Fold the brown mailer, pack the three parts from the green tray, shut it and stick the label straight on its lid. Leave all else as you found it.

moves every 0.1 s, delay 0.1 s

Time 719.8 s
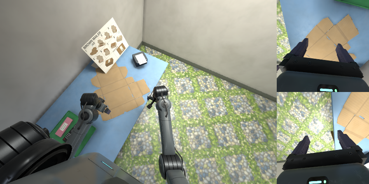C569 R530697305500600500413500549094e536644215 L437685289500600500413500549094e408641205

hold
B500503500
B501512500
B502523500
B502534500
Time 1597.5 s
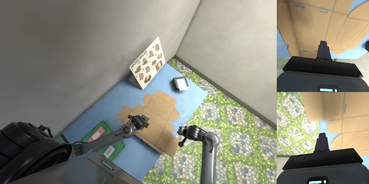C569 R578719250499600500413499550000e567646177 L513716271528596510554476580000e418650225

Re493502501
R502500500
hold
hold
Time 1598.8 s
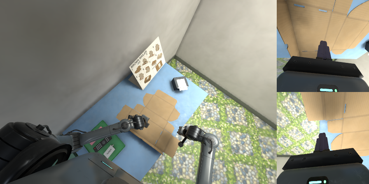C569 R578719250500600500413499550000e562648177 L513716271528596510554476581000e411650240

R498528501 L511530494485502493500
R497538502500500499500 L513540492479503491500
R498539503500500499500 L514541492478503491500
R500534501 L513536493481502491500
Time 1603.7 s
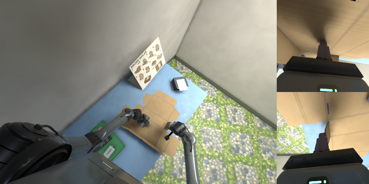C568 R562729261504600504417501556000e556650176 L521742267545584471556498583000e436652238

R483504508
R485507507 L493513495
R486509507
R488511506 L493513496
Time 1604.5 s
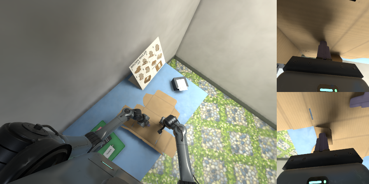C568 R551736269501600500417501556000e553650187 L520742267545584471556498583000e436652238

R495513501
R497510500
R498508499
hold
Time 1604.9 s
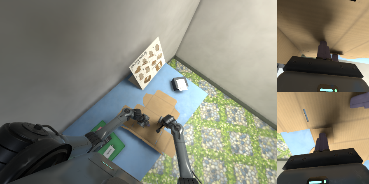C568 R549741270501600500417500556000e554650190 L520742267546584471556498583000e436652238

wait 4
R498502497
hold
hold
R498490497
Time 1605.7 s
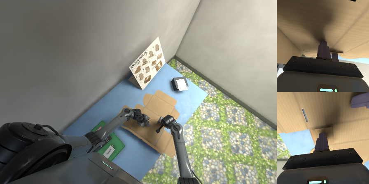C568 R549742270501600500417500556000e554650190 L520742267546584471556498583000e436652238

R498477496
R498462496499499500500
R498453491499495501540
R496460475500485500540
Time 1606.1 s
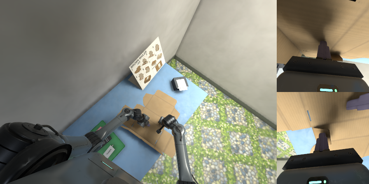C568 R549732269500600500417500555000e551651186 L520742267546584471556498583000e436652238

R493474457500475500540e479502467
R491486449499469500540
R490493448499467500540
R488497446499467500540e496493455
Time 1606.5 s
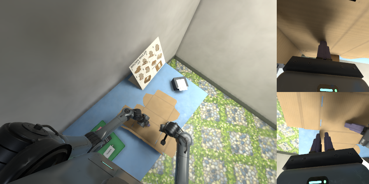C568 R546719253500600500403500525022e541652172 L520742267546584471556498583000e436652238

R488498446499467500528e505488451
R486499449499467500500e525484453
R485500451500467500500e549478460
R483502451500467500500e566471469
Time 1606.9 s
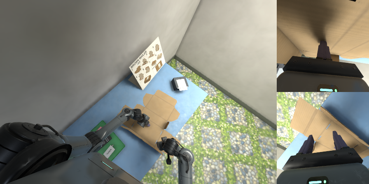C569 R544716228501600500403501475064e548645149 L523741264546584471557498582000e439651236

R480505452499467501500e571465481
R479509454499468501500e566464495
R481513456500470501500e552469501
R487524468500479501500e528484503
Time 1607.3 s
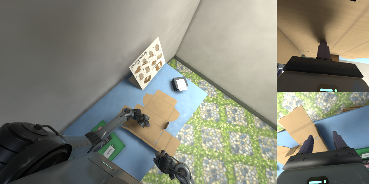C569 R536718207501600500427500431064e577631140 L523741264545584471557498582000e439651236

R494535484500489501500
R502529503
R510515515
R512505519
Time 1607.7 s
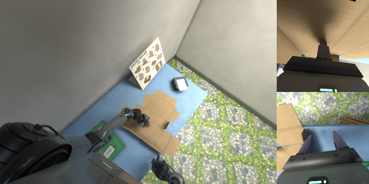C568 R531731203500600500444500417064e582630146 L520742267546584471556498583000e436652238

R510501518500500500500
R507501518
R503501518
R499500519
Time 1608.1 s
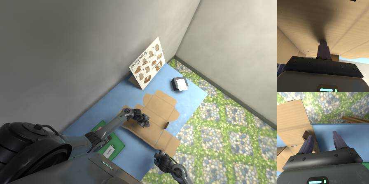C568 R536732211500600500444500417064e580633149 L520742267546584471556498583000e436652238

R496500520
R493500519
R491500517
R487500514
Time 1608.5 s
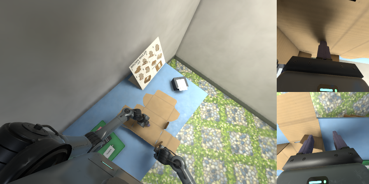C568 R535732220500600500444500417064e575638154 L520742267546584471556498583000e436652238

R483500512
R480500509
R479500506
R480501501
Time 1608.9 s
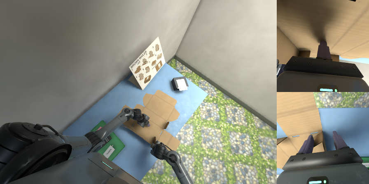C568 R529732226500600500444500417064e570642158 L520742267546584471556498583000e436652238

R481501498500500500460
R488500497500500500460
R495500498500500500460
hold
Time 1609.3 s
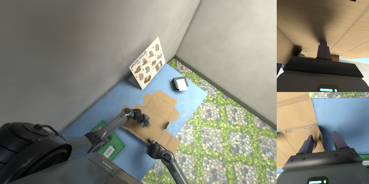C568 R522732226501600500444500417064e568643160 L520742267546584471556498583000e436652238

hold
hold
hold
R498501499500500501460
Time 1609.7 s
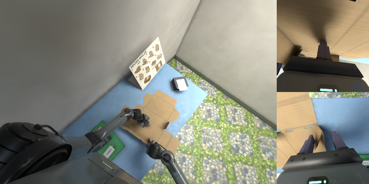C568 R522732226501600500444500417054e568643160 L520742267546584471556498583000e436652238

R498500498500500500461
hold
hold
R497501497499499501500
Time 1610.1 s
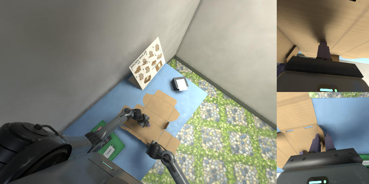C568 R522732226501600500443501418018e568643160 L520742267546584471556498583000e436652238

R496502495
R497502495
R497502497
R499503499
